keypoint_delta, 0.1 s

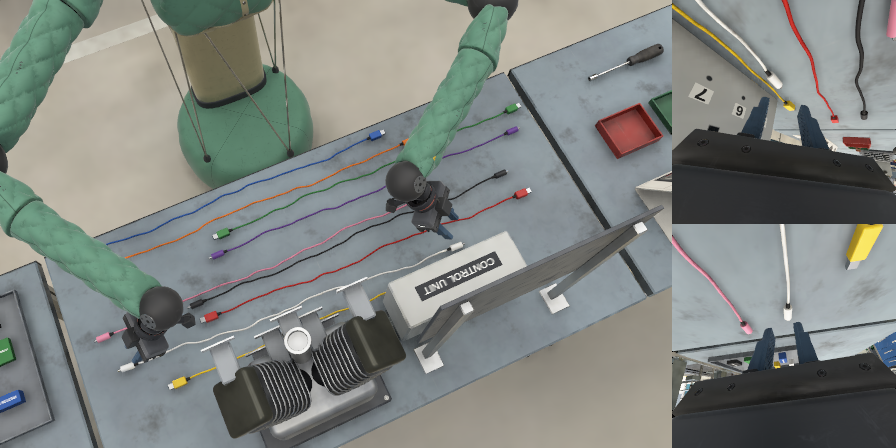R -440 1448 234, -47 84 -27, 51 1 -86, 27. L 281 1446 532, 58 79 -20, 33 0 95, 41. Base. Camera 2401, 1 94 35, 100 -1 0

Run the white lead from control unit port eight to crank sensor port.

R492520476492495513482495508 L506521478505496509512496507 B500500500
